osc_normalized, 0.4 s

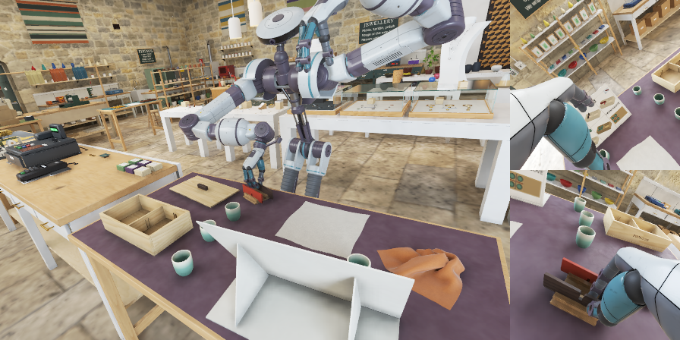R 467 101 886, 3 17 -99, 99 -16 0, 0, tips 21 45 153, 29 66 154, 6 66 154. L 554 475 1398, 0 0 -100, -100 0 0, 119, tips 21 14 152, 30 -130 154, 6 -130 154. Base. Camera 1232 878 1421, -64 -66 -39, -68 73 -11

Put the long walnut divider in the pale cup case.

[0.005, -0.001, 0.124, 0.000, 0.000, -0.007, 1.00, 0.000, 0.000, 0.000, 0.000, 0.000, 0.000, 0.000, 0.000, 0.000, 0.000, 0.000, 0.000, 0.000, 0.000, 0.000, -1.00, 0.000, 0.000, 0.000, 0.000, 0.000, 0.000, 0.000, 0.000, 0.000, 0.000, 0.000, 0.000]
